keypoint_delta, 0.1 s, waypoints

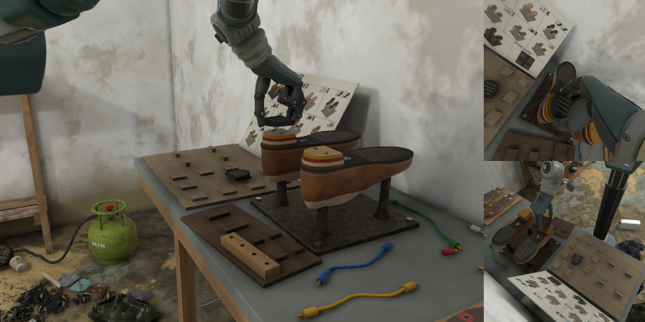R 74 194 857, 0 100 0, 90 1 44, 54, tips 15 11 125, 24 80 125, 6 80 125, -10 42 58, -22 41 52. Base. Camera 1226, 0 32 95, 100 0 0

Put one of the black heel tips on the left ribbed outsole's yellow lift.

R500508498513500508488499495t500507500i499497501m500496499r500500500l500500500 B500500500
